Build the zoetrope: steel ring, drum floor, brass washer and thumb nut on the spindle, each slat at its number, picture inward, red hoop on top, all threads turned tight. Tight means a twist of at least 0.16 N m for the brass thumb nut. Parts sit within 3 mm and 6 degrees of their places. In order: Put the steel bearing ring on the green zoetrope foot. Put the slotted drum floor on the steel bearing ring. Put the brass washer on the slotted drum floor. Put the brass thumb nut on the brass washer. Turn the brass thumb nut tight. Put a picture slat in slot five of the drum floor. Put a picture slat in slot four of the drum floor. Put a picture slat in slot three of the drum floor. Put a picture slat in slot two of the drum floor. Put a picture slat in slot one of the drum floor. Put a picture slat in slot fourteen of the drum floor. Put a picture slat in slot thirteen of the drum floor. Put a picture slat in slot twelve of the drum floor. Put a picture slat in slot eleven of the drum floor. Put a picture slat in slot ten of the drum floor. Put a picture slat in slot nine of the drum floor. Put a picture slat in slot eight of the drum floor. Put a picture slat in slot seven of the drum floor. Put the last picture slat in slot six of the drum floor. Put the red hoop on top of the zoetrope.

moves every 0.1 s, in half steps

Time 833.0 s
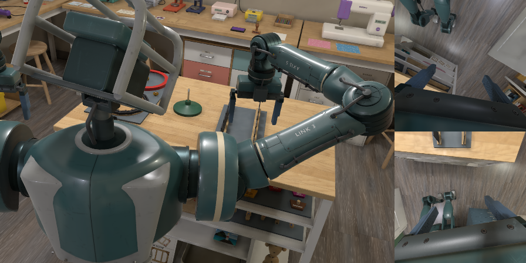C534 R548636469500600500600500501110e587586405 L383636456500600499400500499110e338588397

hold
B502502495
B506507483
B512514466
B518520451
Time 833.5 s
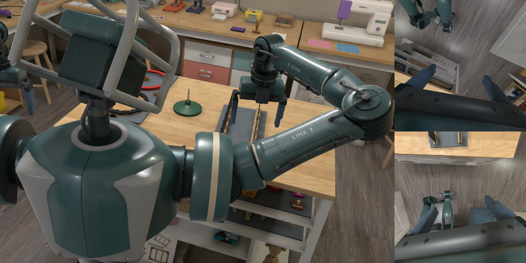C534 R550636467500600500600500494110e586586402 L384636465500600499400500506110e336588406

B522524440
B524527435
B524527433
B524526435
B521522443
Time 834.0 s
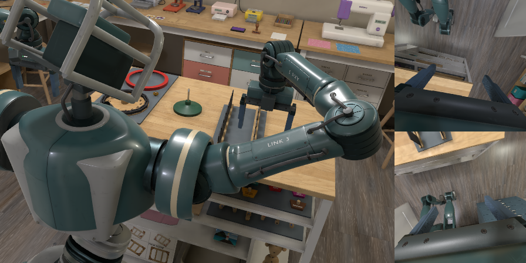C534 R554636457500600500595500470110e573586385 L393637496500600499405500530110e332588449

B516518455
B510512471
B505505487
B502504491
B502509483
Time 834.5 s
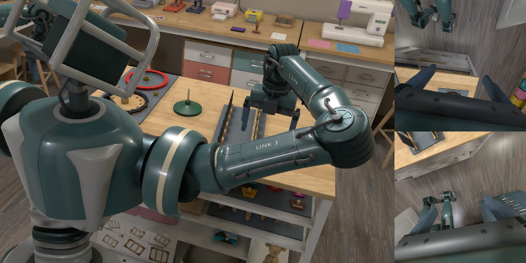C534 R555637453500600500592500462110e567586379 L398636506499600499408500538110e334588468

B505517468
B508524455
B511529445
B512531439
B512532438
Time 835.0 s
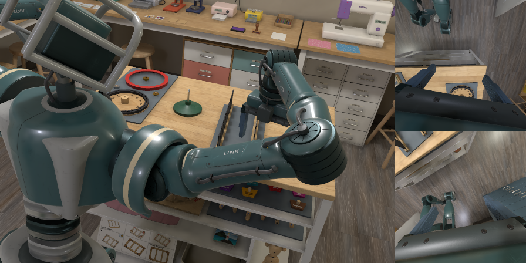C534 R551636442500600500583500445110e551586368 L407637523499600499417500555110e336588495

B511531440
B510528446
B508523455
B506518465
B504511479
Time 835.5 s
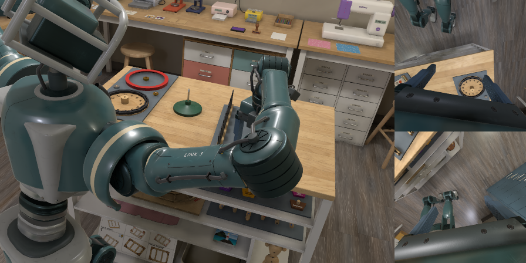C534 R546636432500600500573500431110e531586359 L418637537499600499427500569110e344588524

B502504491
B500504491
B499511480
B498519466
B498525455
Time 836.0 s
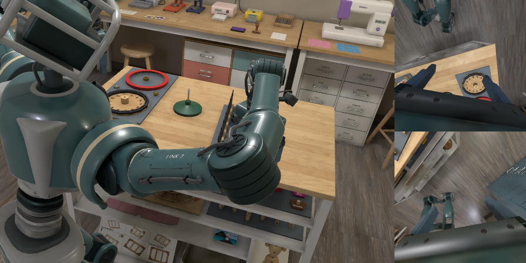C534 R541636427500600500567500426110e522586355 L422637542499600500433500574110e347588534

B499530447
B499533442
B499534439
B499532442
B499529446
